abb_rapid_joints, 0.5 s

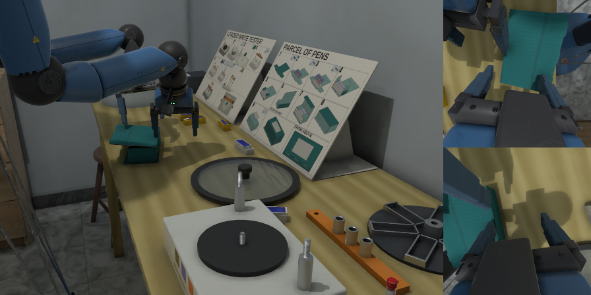R joints -5 1 96 15 -84 -49, 489 -122 60, 20 28 -94, 80 -59 -1, 93. L joints -22 12 87 21 -97 -103, 451 -22 85, -11 -34 -93, -79 59 -12, 94. Torso joints 765. Base. Camera -124 -982 413, 63 69 -36, 74 -67 -1
T_ROB_R: MoveAbsJ [-4.8,1.4,95.7,15.5,-84.0,-48.5], vmax, fine, tool0;
T_ROB_R: g_MoveTo 93.4;
T_ROB_L: MoveAbsJ [-22.2,11.5,87.4,21.2,-96.9,-102.9], vmax, fine, tool0;
T_ROB_L: g_MoveTo 93.5;
Set_torso [764.6];
Set_base [0.0,0.0,0.0];

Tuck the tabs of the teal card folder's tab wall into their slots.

T_ROB_R: MoveAbsJ [-5.4,0.9,95.2,14.5,-82.4,-48.6], vmax, fine, tool0;
T_ROB_R: g_MoveTo 94.0;
T_ROB_L: MoveAbsJ [-22.5,12.5,85.8,21.1,-95.9,-102.4], vmax, fine, tool0;
